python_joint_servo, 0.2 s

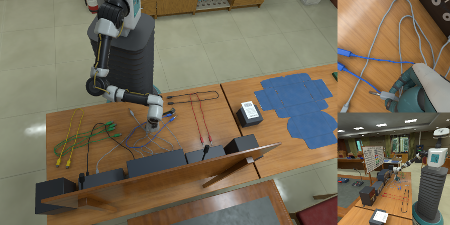R joints -6 53 99 57 -95 61, 294 -445 77, -45 54 -71, 39 -60 -70, 2, tips 16 35 124, 16 59 125, 7 45 63, -10 43 56, -22 41 51. Torso joints 433. Base. Camera 441 -945 1231, -5 45 -89, 96 27 8
arm.servo_j([-0.113, 0.917, 1.725, 0.989, -1.660, 1.065])
arm.gripper.move(0.002)
arm.move_thumb(0.016, 0.035, 0.124)
arm.move_index(0.016, 0.059, 0.125)
arm.move_middle(0.007, 0.045, 0.063)
arm.move_ring(-0.010, 0.043, 0.056)
arm.move_little(-0.022, 0.041, 0.051)
torso.move(0.433)
base.move(0.000, 0.000, 0.000)

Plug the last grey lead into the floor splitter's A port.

arm.servo_j([-0.089, 0.873, 1.736, 0.864, -1.730, 1.232])
arm.gripper.move(0.000)
arm.move_thumb(0.018, 0.043, 0.121)
arm.move_index(0.017, 0.050, 0.122)
arm.move_ring(-0.010, 0.042, 0.056)
